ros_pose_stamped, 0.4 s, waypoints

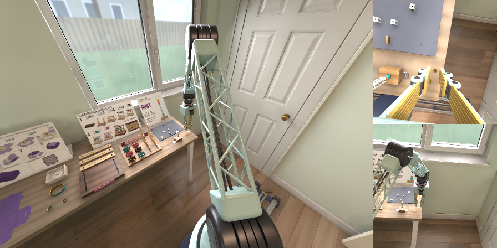R 760 -429 55, 0 0 -100, 1 -100 0, 26. Base. Camera 48 156 790, 62 -50 -60, -62 -78 0
pose: {position: {x: 0.7596, y: -0.4290, z: 0.0548}, orientation: {x: -1.000, y: -0.004, z: 0.000, w: 0.001}}
gripper: {position: 0.0264}
base: {forward: 0.0000, left: 0.0000, turn_left: 0.000}

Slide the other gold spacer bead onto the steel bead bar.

pose: {position: {x: 0.7593, y: -0.4302, z: 0.0251}, orientation: {x: -1.000, y: -0.003, z: 0.000, w: 0.000}}
base: {forward: 0.0000, left: 0.0001, turn_left: 0.000}
